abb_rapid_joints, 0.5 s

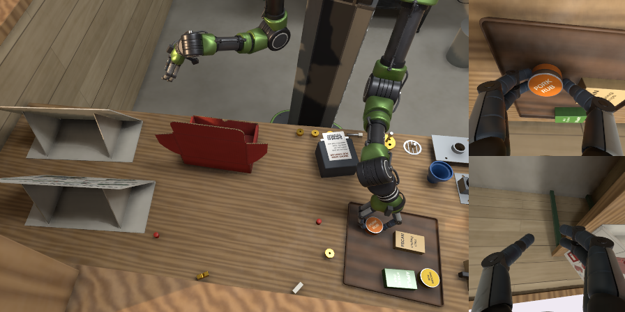R joints 39 -10 120 -48 -91 -66, 328 -564 83, 31 -50 -81, 86 51 1, 39, tips 0 -29 146, 12 28 147, -12 28 146. L joints 7 16 87 -41 -90 -85, 606 358 32, 26 5 -96, -18 98 0, 45, tips 0 31 144, 12 -31 146, -12 -32 147. Torso joints 677. Base. Camera 1082 138 1057, -44 -25 -86, -42 91 -4
T_ROB_R: MoveAbsJ [39.5,-9.7,119.9,-48.5,-91.3,-66.2], vmax, fine, tool0;
T_ROB_R: g_MoveTo 39.3;
T_ROB_R: Set_thumb [0.0,-28.7,145.5];
T_ROB_R: Set_index [11.5,27.8,146.7];
T_ROB_R: Set_middle [-11.5,27.6,146.5];
T_ROB_L: MoveAbsJ [6.7,15.8,87.1,-40.9,-90.3,-85.4], vmax, fine, tool0;
T_ROB_L: g_MoveTo 44.9;
T_ROB_L: Set_thumb [0.0,30.6,144.5];
T_ROB_L: Set_index [11.5,-30.9,146.4];
T_ROB_L: Set_middle [-11.5,-31.9,146.7];
Set_torso [677.1];
Set_base [0.0,0.0,0.0];

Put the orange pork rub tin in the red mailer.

T_ROB_R: g_MoveTo 38.8;
T_ROB_R: Set_thumb [0.0,-28.6,145.5];
T_ROB_R: Set_index [11.5,28.0,146.6];
T_ROB_R: Set_middle [-11.5,27.6,146.4];
T_ROB_L: MoveAbsJ [4.9,16.7,99.5,-41.2,-99.4,-94.4], vmax, fine, tool0;
T_ROB_L: g_MoveTo 29.9;
T_ROB_L: Set_thumb [0.0,6.6,136.4];
T_ROB_L: Set_index [11.5,-10.7,140.7];
T_ROB_L: Set_middle [-11.5,-10.3,140.8];
Set_base [0.0,-0.1,0.0];
